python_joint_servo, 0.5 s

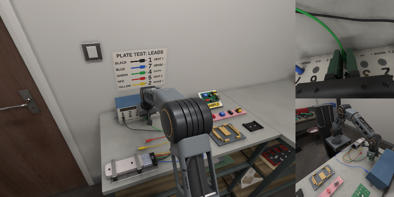R joints -2 28 89 1 50 -3, 596 17 59, 22 1 -97, -7 100 0, 12. Torso joints 389. Base. Camera 26 146 586, 80 -19 -56, -24 -97 0
arm.servo_j([-0.030, 0.488, 1.555, 0.009, 0.874, -0.047])
arm.gripper.move(0.012)
torso.move(0.389)
base.move(0.000, 0.000, 0.000)

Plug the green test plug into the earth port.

arm.servo_j([-0.028, 0.534, 1.487, 0.007, 0.890, -0.048])
arm.gripper.move(0.000)
